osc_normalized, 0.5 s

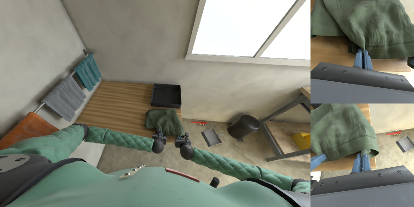R 460 -162 837, 70 7 -71, 10 -99 0, 4. L 479 -8 818, 70 -10 -71, -14 -99 0, 4. Base. Head 6 52. Camera 134 5 1686, 61 6 -79, 10 -100 0

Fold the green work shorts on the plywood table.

[0.168, -0.046, 0.253, -0.054, 0.060, -0.061, 1.00, 0.068, 0.128, 0.294, 0.074, 0.042, 0.060, 0.90, 0.000, 0.000, 0.000, 0.000, 0.000]
